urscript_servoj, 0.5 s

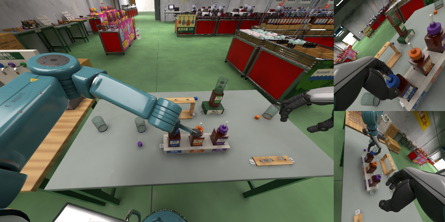R joints 126 79 -100 112 115 -69 -22, 437 -311 1094, 0 0 -100, 57 82 0, 44, tips 14 17 124, 24 76 125, 6 76 126. L joints 104 23 -104 124 52 -86 107, 445 46 947, 0 0 -100, -100 -1 0, 41, tips 15 -19 124, 23 -75 126, 6 -75 125. Torso joints 283. Base. Head 12 45. Camera 158 17 1341, 70 15 -70, 21 -98 0
servoj([2.1919, 1.3808, -1.7397, 1.9531, 2.0031, -1.2081, -0.3856]) # right
rq_move(138) # right
set_thumb([0.014, 0.017, 0.124]) # right
set_index([0.024, 0.076, 0.125]) # right
set_middle([0.006, 0.076, 0.126]) # right
servoj([1.8173, 0.4026, -1.8141, 2.1593, 0.9008, -1.5058, 1.8589]) # left
rq_move(145) # left
set_thumb([0.015, -0.019, 0.124]) # left
set_index([0.023, -0.075, 0.126]) # left
set_middle([0.006, -0.075, 0.125]) # left
set_torso([0.283])
set_base([0.000, 0.000, 0.0000])
set_head([0.2103, 0.7784])

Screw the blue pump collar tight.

servoj([2.1906, 1.3807, -1.7407, 1.9535, 2.0027, -1.2064, -0.3859]) # right
rq_move(137) # right
set_thumb([0.015, 0.017, 0.124]) # right
set_index([0.025, 0.076, 0.125]) # right
servoj([1.8140, 0.3905, -1.8110, 2.1525, 0.9092, -1.5353, 1.8957]) # left
rq_move(174) # left
set_thumb([0.015, -0.025, 0.124]) # left
set_index([0.024, -0.069, 0.125]) # left
set_middle([0.006, -0.070, 0.125]) # left
set_base([0.000, 0.000, 0.0001])
